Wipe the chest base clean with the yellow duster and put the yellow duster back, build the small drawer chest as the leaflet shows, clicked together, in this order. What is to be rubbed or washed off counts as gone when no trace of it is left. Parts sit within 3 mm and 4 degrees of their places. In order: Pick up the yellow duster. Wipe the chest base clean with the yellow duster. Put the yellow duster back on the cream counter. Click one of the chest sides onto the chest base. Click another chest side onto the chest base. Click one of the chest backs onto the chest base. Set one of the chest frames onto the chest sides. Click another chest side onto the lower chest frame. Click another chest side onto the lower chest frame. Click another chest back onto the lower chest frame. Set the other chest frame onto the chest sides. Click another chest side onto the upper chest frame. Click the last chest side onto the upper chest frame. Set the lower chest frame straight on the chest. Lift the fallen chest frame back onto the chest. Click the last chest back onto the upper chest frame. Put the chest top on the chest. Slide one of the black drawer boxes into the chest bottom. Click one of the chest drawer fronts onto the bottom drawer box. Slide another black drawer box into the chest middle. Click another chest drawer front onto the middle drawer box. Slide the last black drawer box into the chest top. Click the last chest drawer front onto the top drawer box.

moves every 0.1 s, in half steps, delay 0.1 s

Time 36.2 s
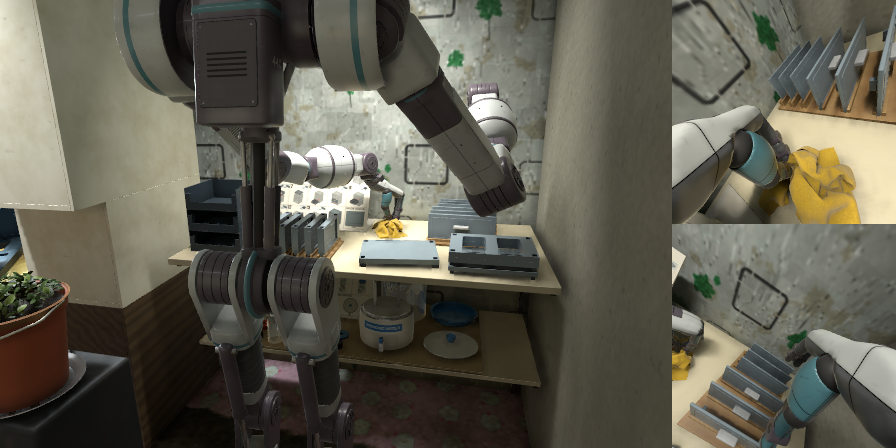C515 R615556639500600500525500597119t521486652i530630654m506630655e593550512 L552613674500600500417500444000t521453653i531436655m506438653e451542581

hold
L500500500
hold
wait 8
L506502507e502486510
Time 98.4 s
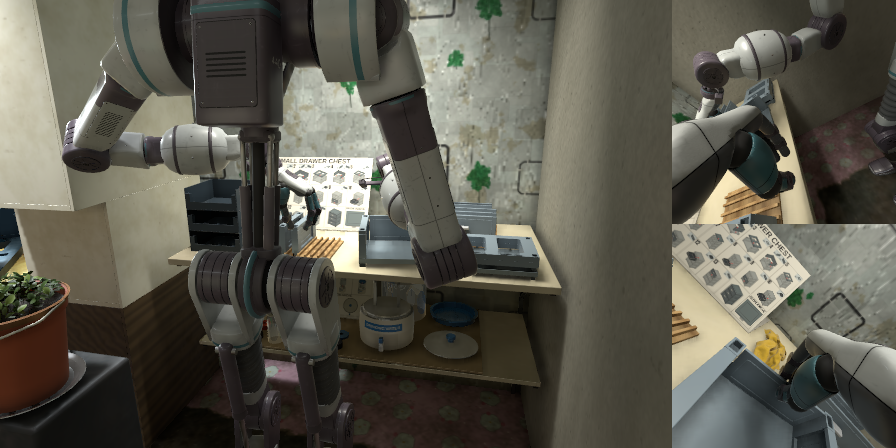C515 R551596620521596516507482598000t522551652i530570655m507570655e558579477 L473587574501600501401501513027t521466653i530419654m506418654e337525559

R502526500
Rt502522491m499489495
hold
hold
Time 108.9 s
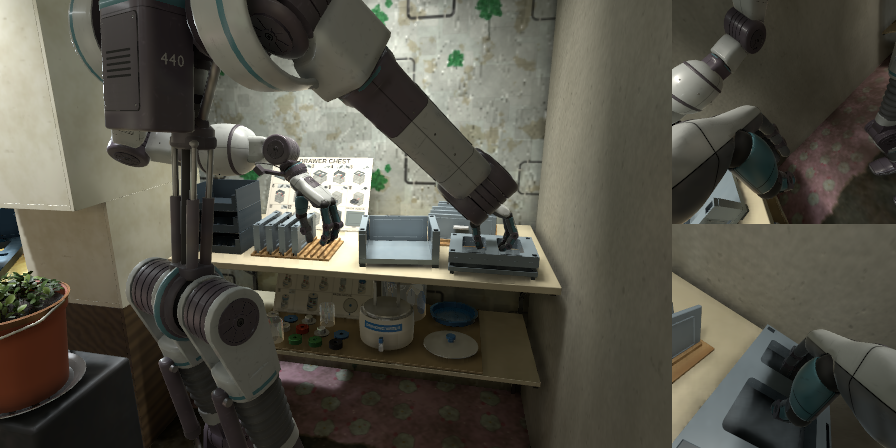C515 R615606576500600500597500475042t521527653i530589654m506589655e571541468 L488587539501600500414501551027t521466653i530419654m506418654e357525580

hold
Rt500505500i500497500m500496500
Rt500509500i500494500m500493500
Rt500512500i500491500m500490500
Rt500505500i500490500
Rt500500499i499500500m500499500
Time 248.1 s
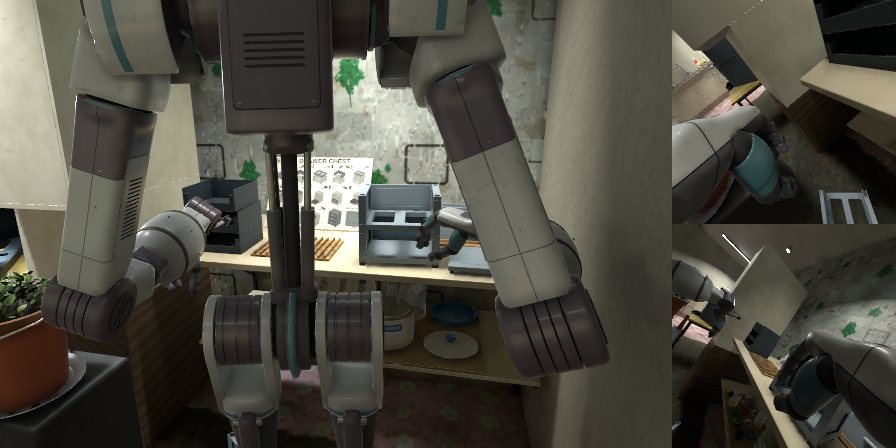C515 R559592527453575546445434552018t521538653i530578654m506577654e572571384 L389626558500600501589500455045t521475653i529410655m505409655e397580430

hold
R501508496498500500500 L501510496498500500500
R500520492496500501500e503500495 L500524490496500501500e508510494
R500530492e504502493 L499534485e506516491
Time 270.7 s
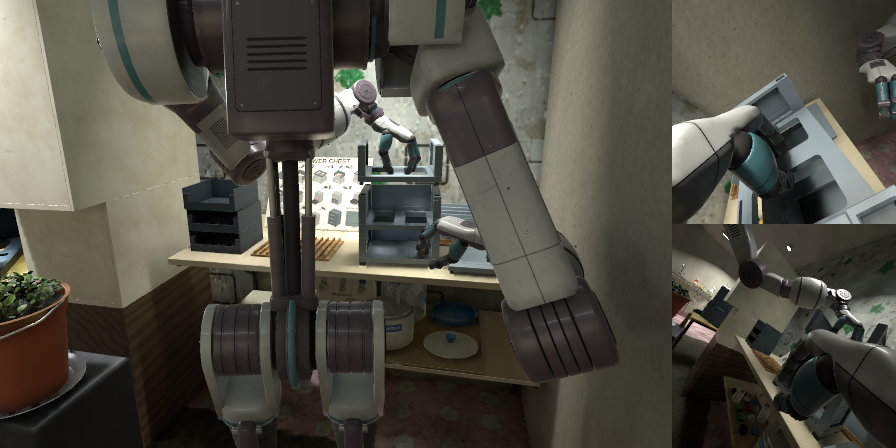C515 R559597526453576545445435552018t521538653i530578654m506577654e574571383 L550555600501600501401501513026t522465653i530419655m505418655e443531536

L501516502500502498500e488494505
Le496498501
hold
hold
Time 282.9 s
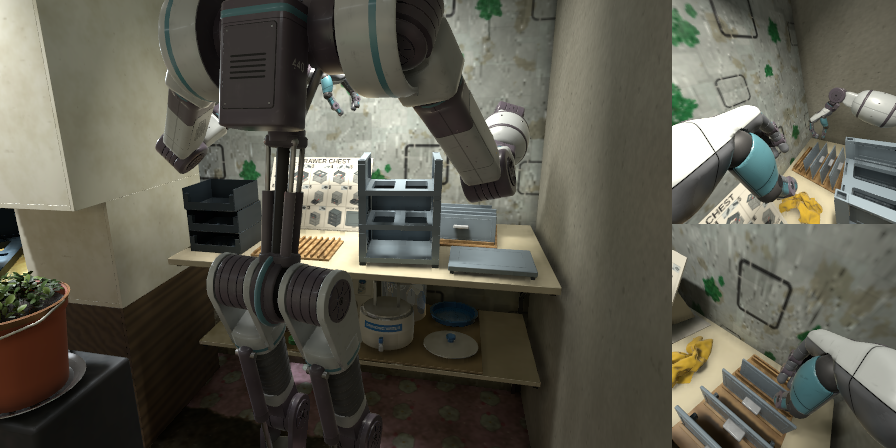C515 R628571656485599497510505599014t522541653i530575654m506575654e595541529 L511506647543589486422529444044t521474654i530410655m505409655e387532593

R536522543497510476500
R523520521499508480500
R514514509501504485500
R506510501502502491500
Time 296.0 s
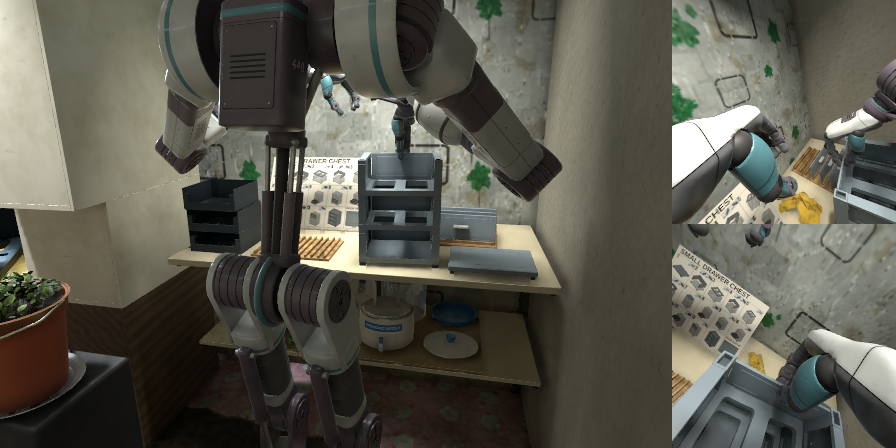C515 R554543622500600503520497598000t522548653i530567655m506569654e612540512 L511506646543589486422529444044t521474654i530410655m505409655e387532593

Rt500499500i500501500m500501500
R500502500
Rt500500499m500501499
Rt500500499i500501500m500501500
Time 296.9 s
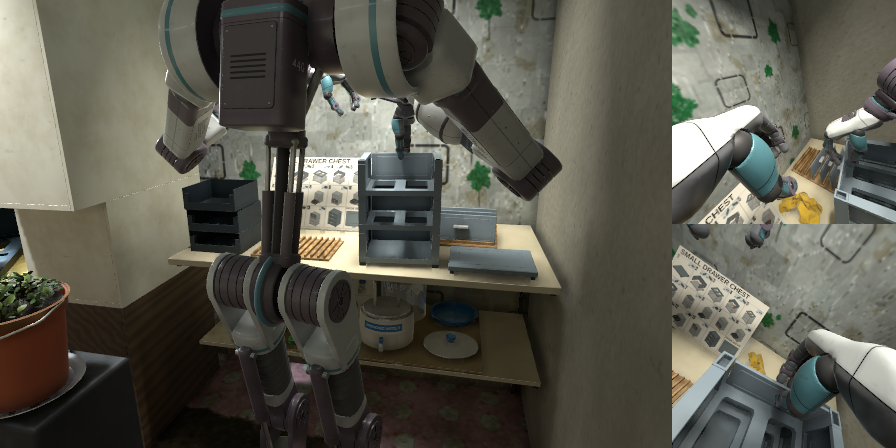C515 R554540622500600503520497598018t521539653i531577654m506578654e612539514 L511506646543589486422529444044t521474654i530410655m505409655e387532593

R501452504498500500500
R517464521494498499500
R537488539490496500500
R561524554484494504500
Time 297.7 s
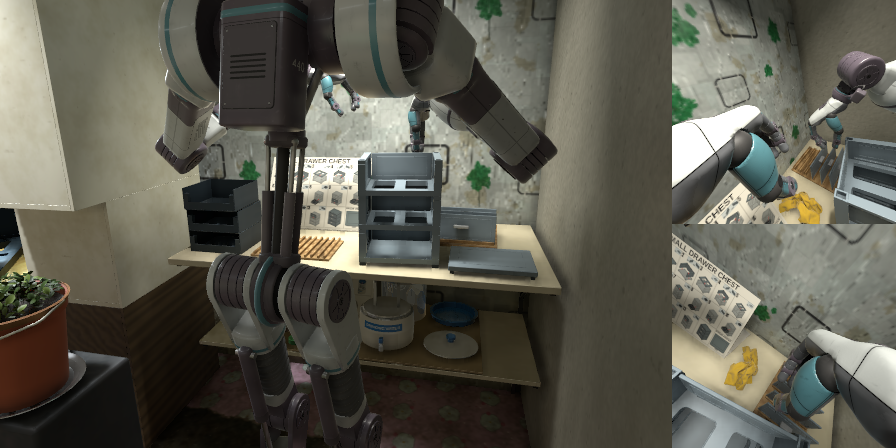C515 R572543636498598483514517598020t521537653i530578655m506579654e612530524 L511506646543589486422529444044t521474654i530410655m505409655e387532593

R584598553474490502500
R581594551476490501500
R577586548480492501500
R562570539485494499500
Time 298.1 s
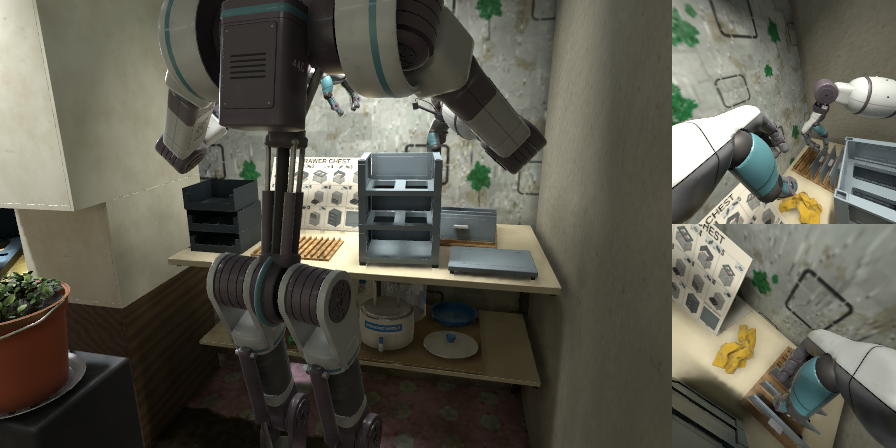C515 R590563646497593463506537593020t521537653i530578655m506579654e606525533 L511506646543589486422529444044t521474654i530410655m505409655e387532593

R545550529491496498500
R531532520
R521520512
hold
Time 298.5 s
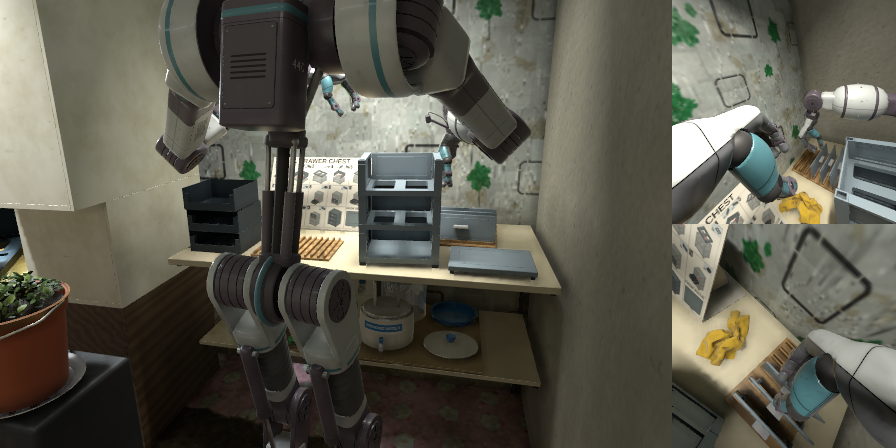C515 R599572652498590457504543590020t521537653i530578655m506579654e603522539 L511506647543589486422529444044t521474654i530410655m505409655e387532593

R502504502
hold
hold
B499500499
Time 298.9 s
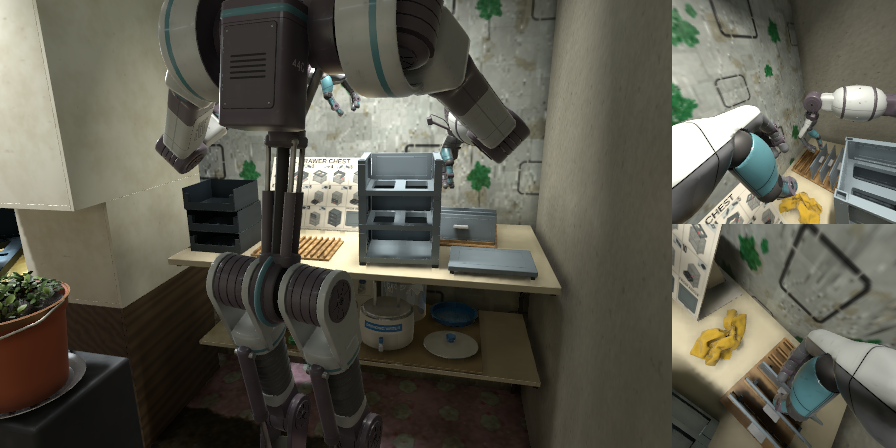C515 R600573652498591458504542591020t521537653i530578655m506579654e603522539 L511506646543589486422529444044t521474654i530410655m505409655e387532593

B491501491
B477503477
R499498494500500500500 B461505462
B450507451
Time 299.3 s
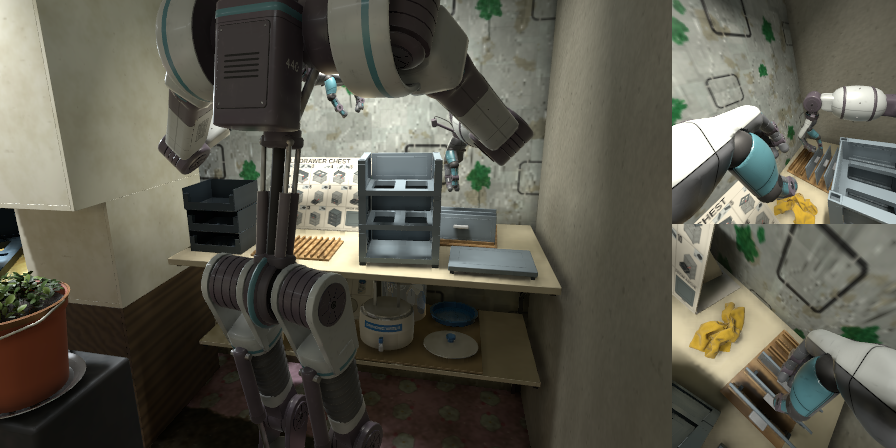C515 R606575639496590457509543590020t521537653i530578655m506579654e601522525 L517508639542589483419528449044t521474654i530410655m505409655e390532591

B446508447
L496496493 B449508450
B458506459
B473504473
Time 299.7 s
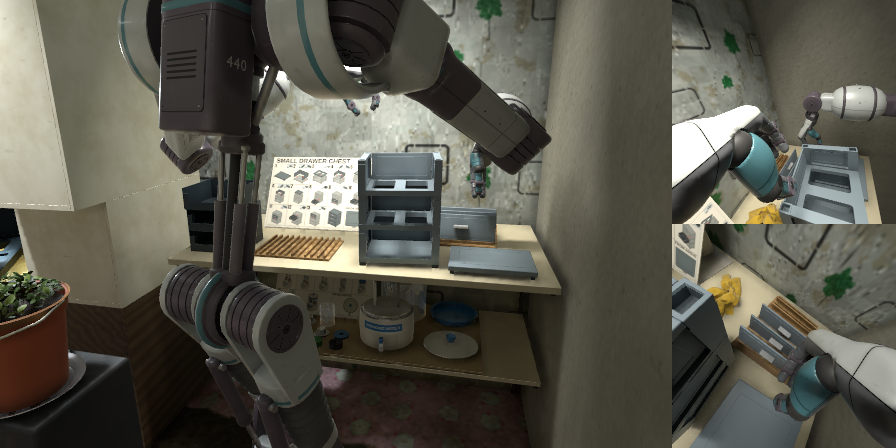C515 R614572600490591460522542588020t521537653i530578655m506579654e594522489 L526505612539589478412529461044t521474654i530410655m505409655e394532586

B490502489
hold
hold
hold
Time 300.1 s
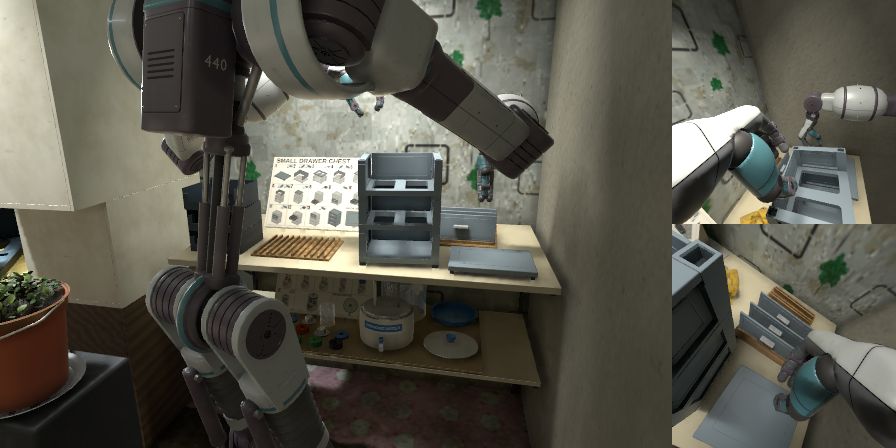C515 R616574597489591459524542587020t521537653i530578655m506579654e593522486 L528507611539589477412529463044t521474654i530410655m505409655e395532586

hold
R497492495
hold
hold
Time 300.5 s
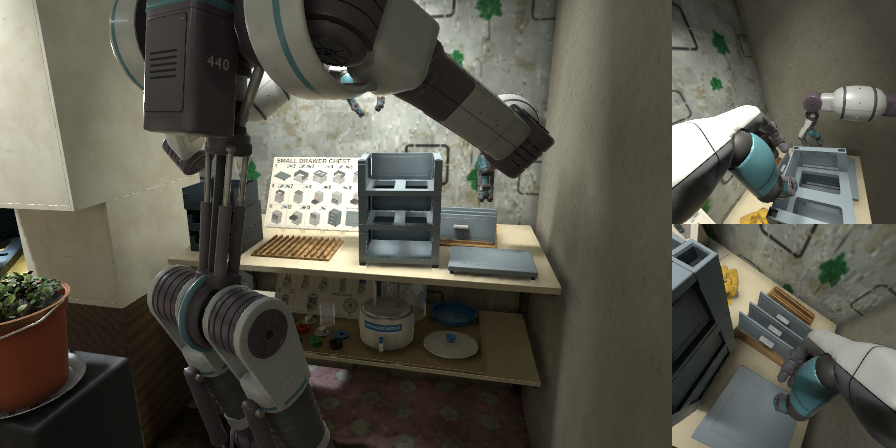C515 R615572596489591459524542588020t521537653i530578655m506579654e593522486 L527506610539589477412529463044t521474654i530410655m505409655e395532586

hold
hold
hold
Re507490497
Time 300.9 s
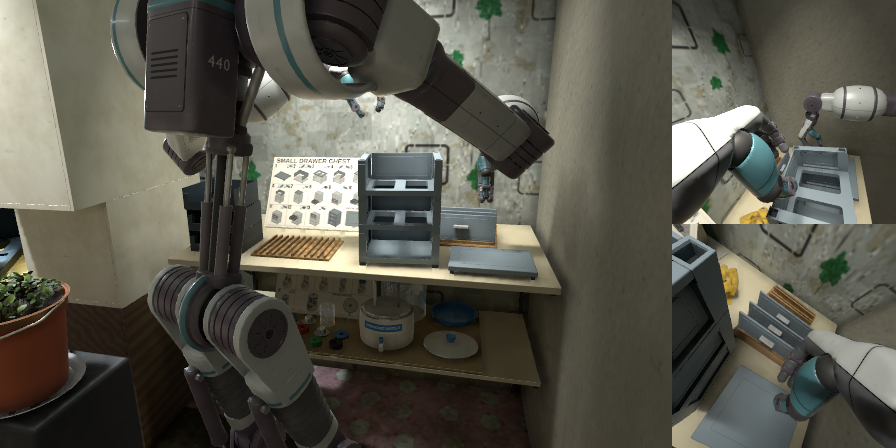C515 R616573597489591459524542587020t521537653i530578655m506579654e593522485 L528506611539589477412529463044t521474654i530410655m505409655e395532586

Re521474492
Re529460491
R501500502e529456491
Re528456493
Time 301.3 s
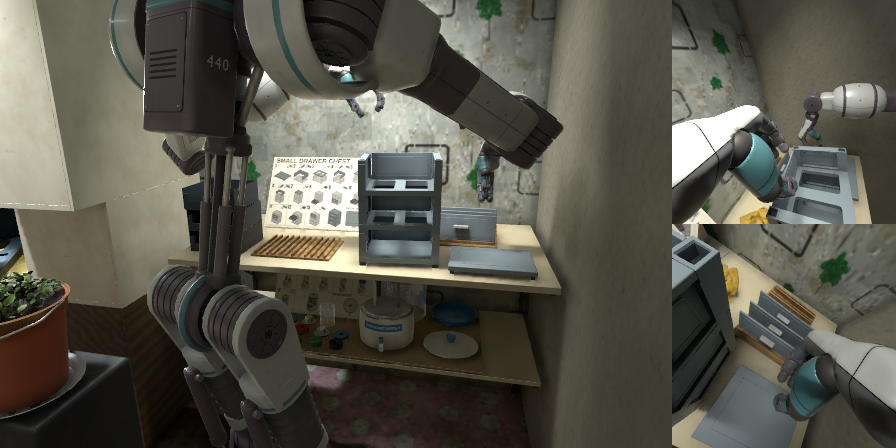C515 R616573597490591459524542587020t521537653i530578655m506579654e598515484 L528506611539589477412529463044t521474654i530410655m505409655e395532585

R500500500e526454494
Re524454495
Re521452497
Re519452498 L500502500
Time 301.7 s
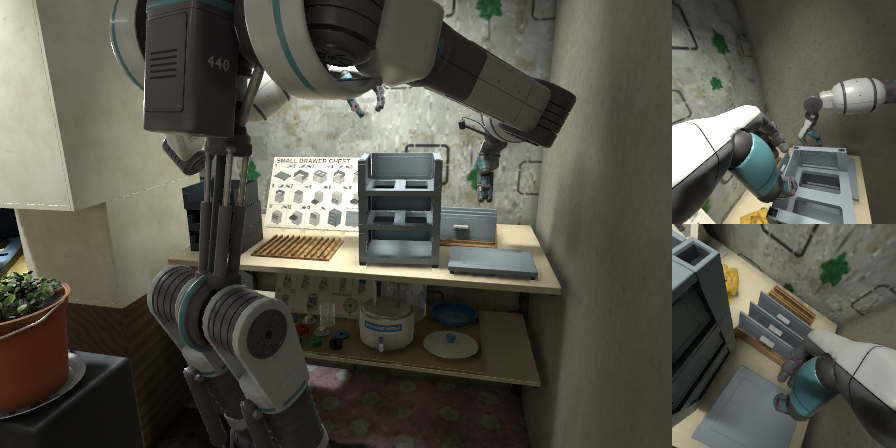C515 R616573597490591459524542587020t521537653i530578655m506579654e603505483 L528506611539589477412529463044t521474654i530410655m505409655e395532586

R500500500e518450500
R498500501e514450502
Re511452504
Re509454505
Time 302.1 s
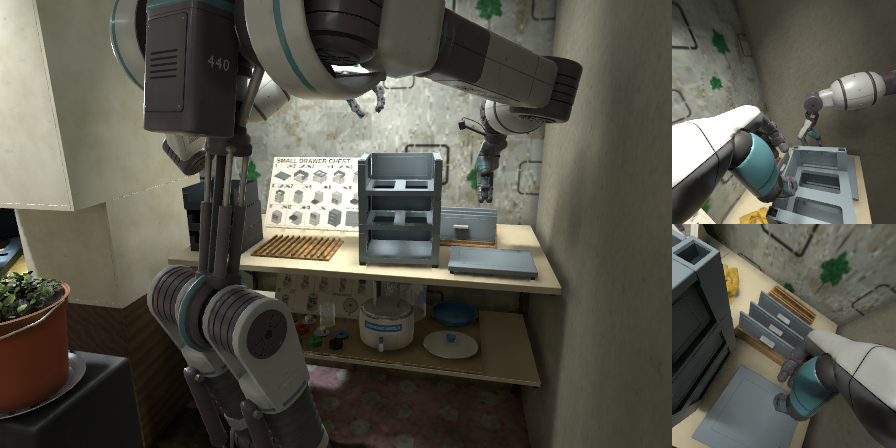C515 R615573597490591459524542587020t521537653i530578655m506579654e606495484 L528506611539589477412529463044t521474654i530410655m505409655e395532585

hold
hold
hold
hold
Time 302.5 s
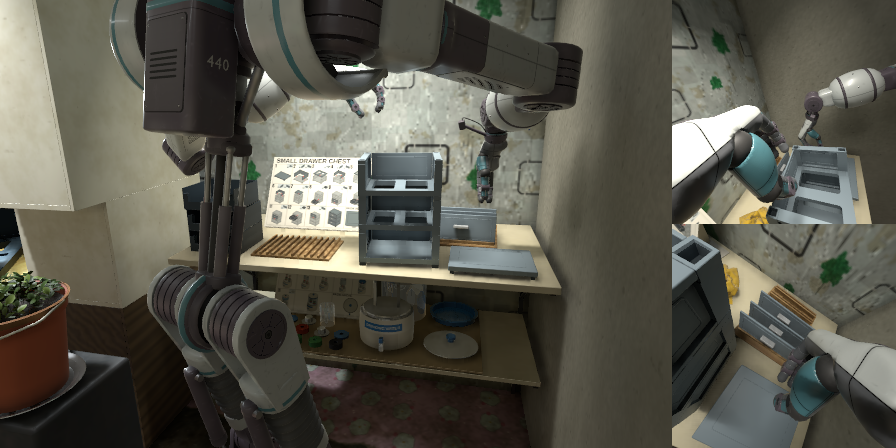C515 R616573597489591459524542587020t521537653i530578655m506579654e606491484 L528507611539589477412529463044t521474654i530410655m505409655e395532586

hold
R499512498t500498500i500502500m500502500 L504504485499496503500t500501500i500499500m501499500
R499526498t500495500i500506500m500505500 L509510467499492507500t500505500i500495500m501496500
R500544496t500491500i500509500m500509500 L518520440501486511500t500506500i500494500m500495500
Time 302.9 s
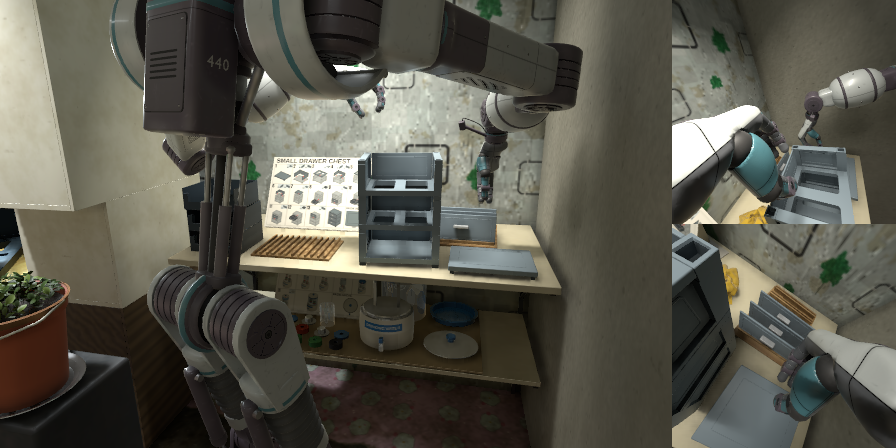C515 R615576597489591459524542587024t521536653i530580655m506580654e606493484 L528508608537590478412527460047t521475654i530408655m506408655e395532585

R500554496t500489500i500511500m500511500 L528528416501478515500
R500562496t500489500i500511500m500511500e489526505 L536538394498472519500
R500562496t500490500i500510500m500509500e489524505 L541544383495470518500
R500562496i500506500e487528506 L545552381494468516500
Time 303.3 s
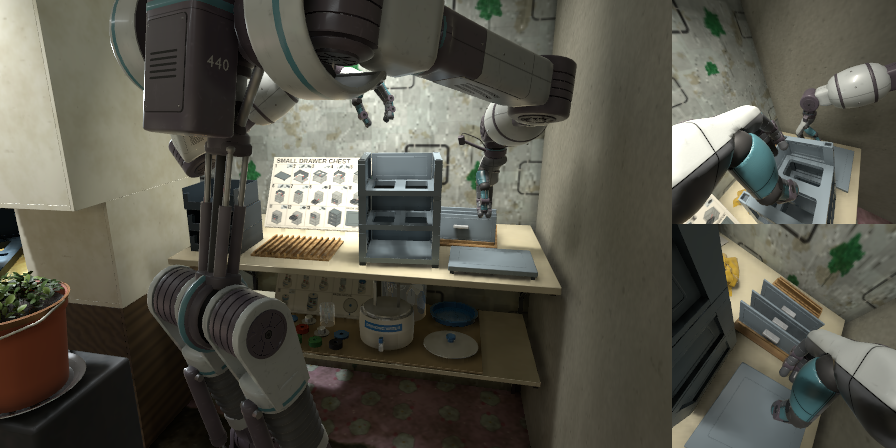C515 R616588596489591459524543587050t521523653i530593655m506593654e604498485 L535515587530594483419516444056t521480654i530404655m505404655e402535585

R499562498501498502500e486532507 L546556383495466513500e595548481
R501554502 L548560386496466511500
R502546504 L549564390495466507500
R500534504 L555570396496466502500
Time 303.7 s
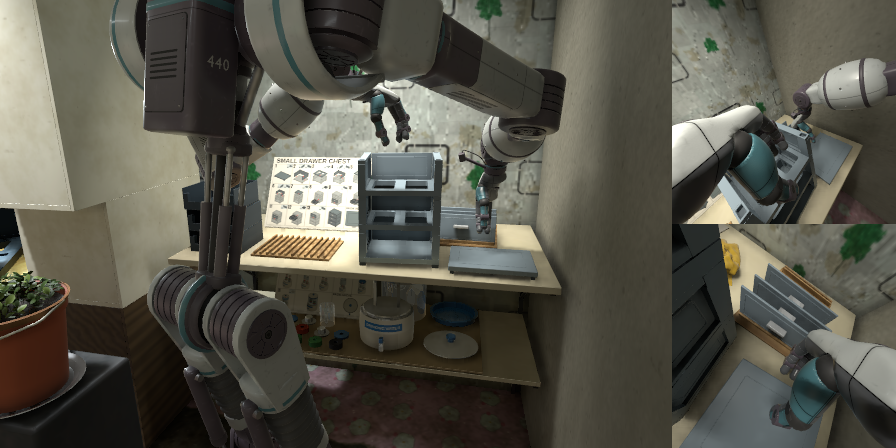C515 R616599596488590459523543587056t521520653i530596655m506596654e600505488 L544528564528595486435508424056t521480654i530404655m505404655e422547579

R501522502 L557578402497466499500
R501510502 L560584407500466496500
L563590414505466491500e564564421
L567598426507464488500e547558418
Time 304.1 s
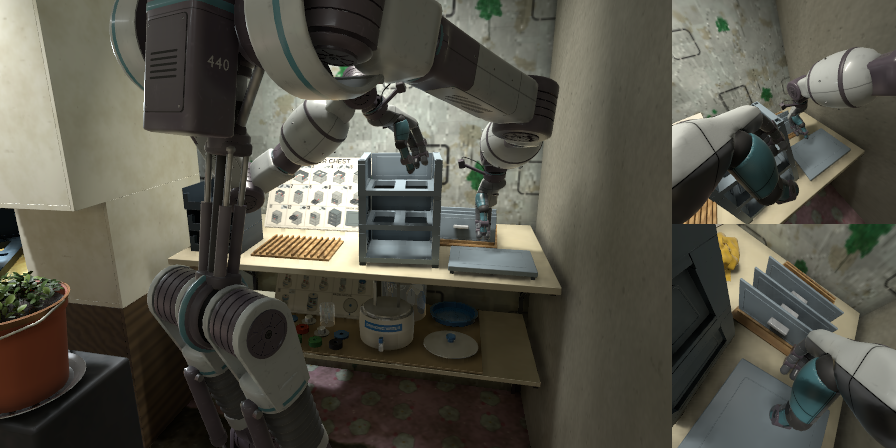C515 R616602596488591459523543588056t521520653i530596655m506596654e599506489 L557545545535594494457510411056t521480654i530404655m505404655e439561564

L570604438512464483500e537556416
L573610454516466479500e527552418
R499504498 L576616468519468475500e523546423
L579616489521472474500e524536433
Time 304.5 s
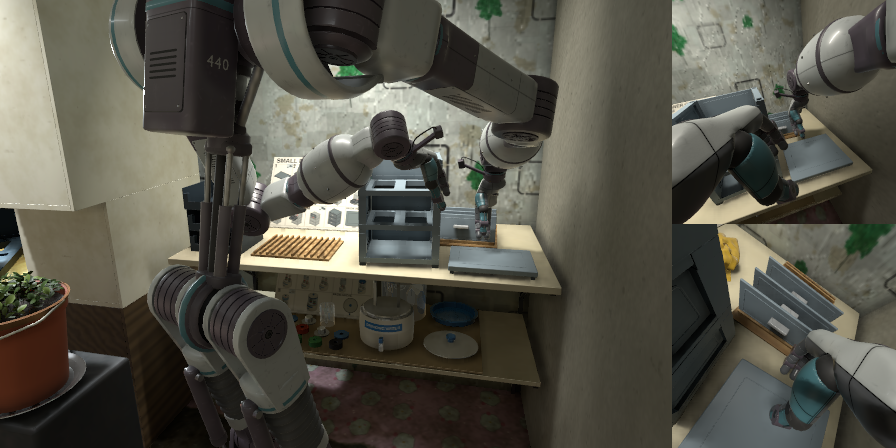C515 R615603596489590459523543588056t521520653i530596655m506596654e599507489 L573566535547587514483524405056t521480654i530404655m505404655e446571547

L581612508526474475500e528524442
L580614528526476475500e535516452
L579608544525478475500e542508462
L574598558523484478500e547500473
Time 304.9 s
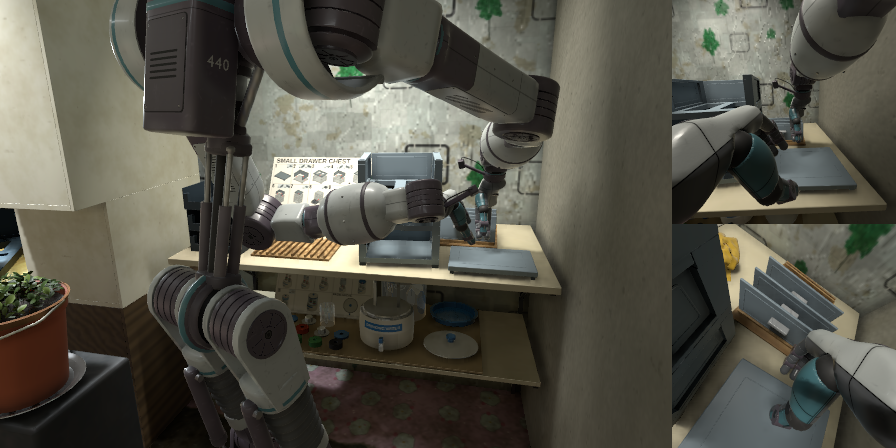C515 R616602596489591459523542588056t521520653i530596655m506596654e599506489 L590588541558572538506542410056t521480654i530404655m505404655e453575536

L566582564518488482500e549492481
L551562560512492488500e541490489
L537544549507494492500e533490495
L522532536505498496500
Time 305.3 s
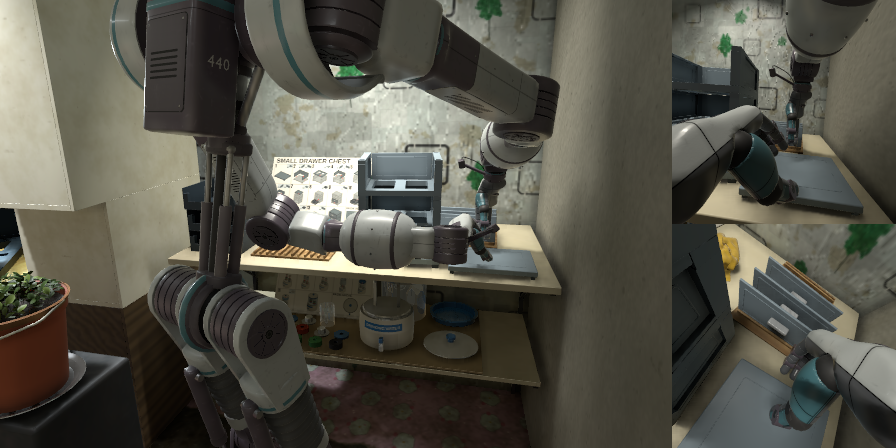C515 R616602596489591459523542588056t521520653i530596655m506596654e599506489 L602600552562562549517550415056t521480654i530404655m505404655e463573533

L514520524
L505510515500500500500
hold
hold
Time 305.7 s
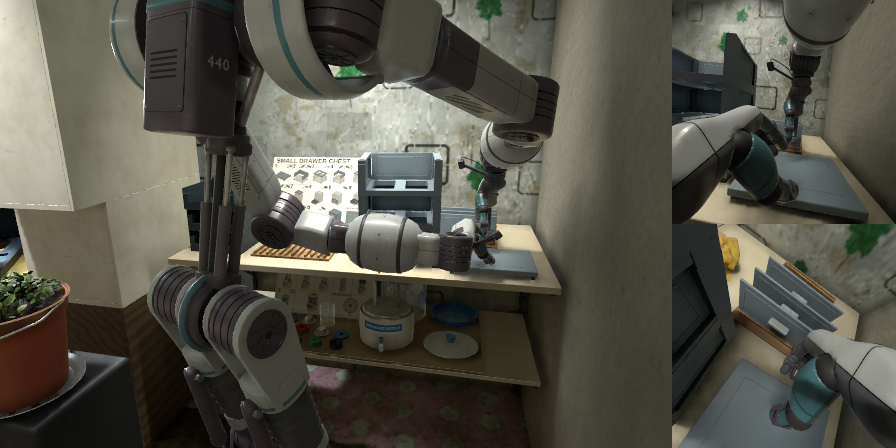C515 R616602596489591459523542588056t521520653i530596655m506596654e599506489 L604603556562561549518551416056t521480654i530404655m505404655e464573533

hold
hold
R505512497 L505512502502500499500
R512524492 L512526501
R513538489 L512538501503500501500
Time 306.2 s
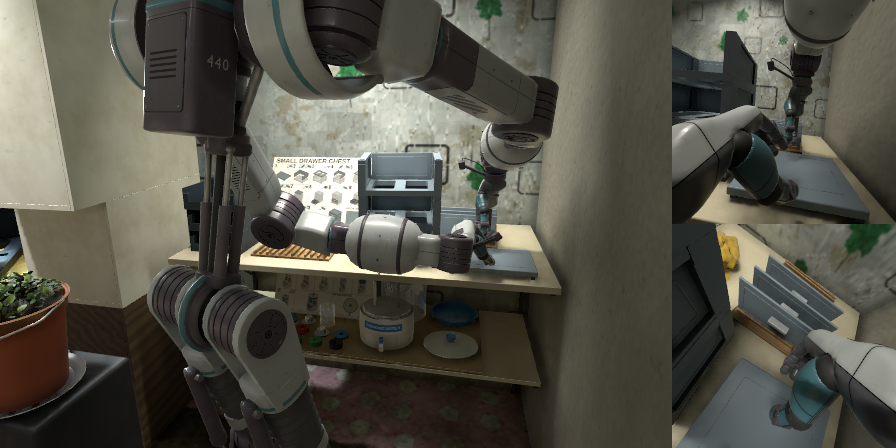C515 R617605595489591459523542588056t521520653i530596655m506596654e598508489 L605605556563560550518551416056t521480654i530404655m505404655e465573532

R511542490499502498500 L510540502
R505536496 L505534502
R501524497 L502522504
R498510492 L502510508
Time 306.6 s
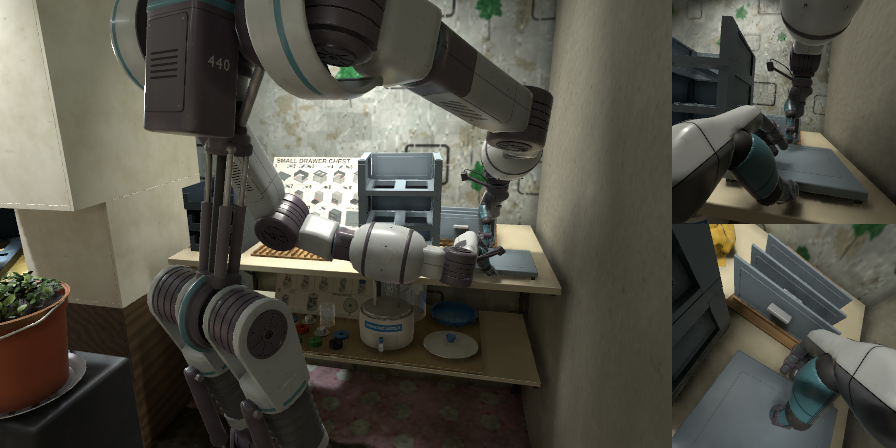C515 R618612594489590459524543587056t521520653i530596655m506596654e596512490 L606612557562560551518552417056t521480654i530404655m505404655e467573530

R496504487 L503504512
R497502484 L504502513e507494510
R497502484 L503502516
hold
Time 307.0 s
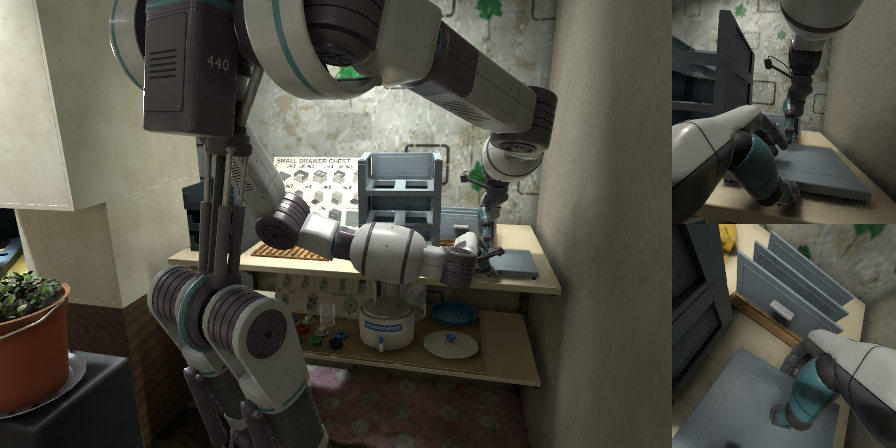C515 R617612592489591460524542588060t521520653i530600655m506600655e598511486 L607612558563560550517552416060t522485654i530404655m505404655e468572531

Ri500496500 Lt499495500
Ri500494500m500494500 Lt499493500
Ri500493500m499493500 Lt499492499
Rm499492499 Lt498491499
Ri500492499m500492499 Lt498490499
R500502491m500491499 L501500511t498489500
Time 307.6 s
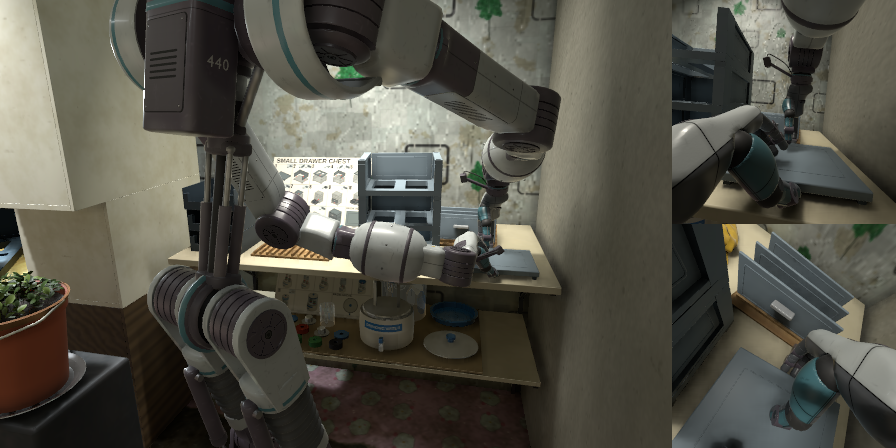C515 R617612592489591460524541588060t521519653i530599655m505600655e599512486 L607612558563560549517551416061t523485653i530404655m505404655e468572531

R499488489i500492499e510486493 L500486513t498489500
R501468488496500502500i500492499m500491499e519476489 L501468515t498488499
R500440491i500491499m500490499e524464484 L501438517503496501500t499485499
R497422493496498502500e525458483 L501418515503494501500t500482499
